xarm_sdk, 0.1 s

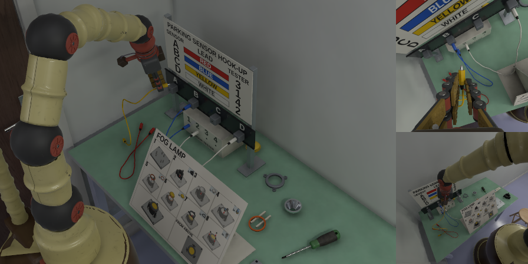R 553 278 349, 26 14 -95, -38 -90 -24, 11. Camera -228 -933 1496, 44 57 -69, 77 -64 -4
arm.set_servo_cartesian([553.3, 277.6, 349.0, -166.0, -10.4, -25.3])
arm.set_gripper_position(72)

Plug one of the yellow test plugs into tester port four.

arm.set_servo_cartesian([578.6, 238.9, 300.5, -170.3, -12.6, -16.5])
arm.set_gripper_position(1)
